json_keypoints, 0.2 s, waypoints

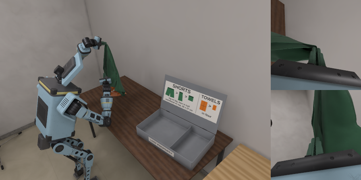R 539 30 409, 50 81 29, 85 -53 1, 3. L 619 46 712, 93 13 -33, 35 -17 92, 4. Base. Camera -305 -1513 1267, 53 66 -53, 74 -66 -9
{"right": {"points": [478.9, -67.5, 374.0, 529.3, 36.3, 409.0, 549.0, 24.1, 409.3]}, "left": {"points": [507.0, 29.9, 751.7, 623.3, 43.8, 722.9, 615.0, 47.8, 701.0]}, "base": [0.0, 0.0, 0.000]}

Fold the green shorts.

{"right": {"points": [478.8, -67.5, 374.1, 530.4, 35.5, 409.0, 547.5, 24.9, 409.3]}, "left": {"points": [506.7, 30.0, 751.9, 623.3, 43.7, 724.3, 614.4, 48.1, 700.7]}}
